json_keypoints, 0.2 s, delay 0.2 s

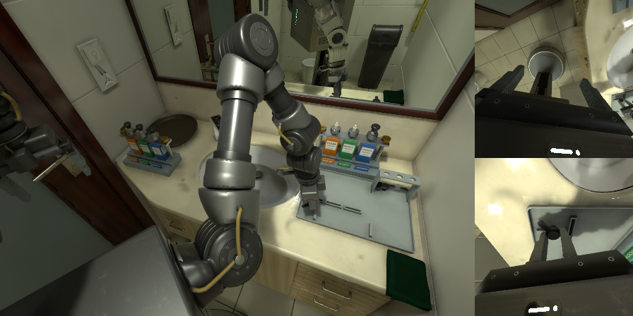R 142 -597 49, -17 -18 -97, 74 -67 0, 25. L 387 -22 343, 0 0 -100, 0 -100 0, 110. Base. Camera -101 -212 690, 62 -33 -71, -54 -84 -9
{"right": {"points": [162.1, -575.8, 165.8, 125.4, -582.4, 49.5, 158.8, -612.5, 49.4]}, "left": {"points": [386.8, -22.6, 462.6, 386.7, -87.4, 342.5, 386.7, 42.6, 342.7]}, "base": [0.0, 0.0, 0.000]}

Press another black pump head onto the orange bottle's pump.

{"right": {"points": [195.5, -642.0, 230.0, 166.5, -658.3, 113.3, 199.6, -675.2, 113.3]}, "left": {"points": [386.5, -22.6, 462.8, 386.5, -87.6, 342.8, 386.5, 42.4, 342.8]}}
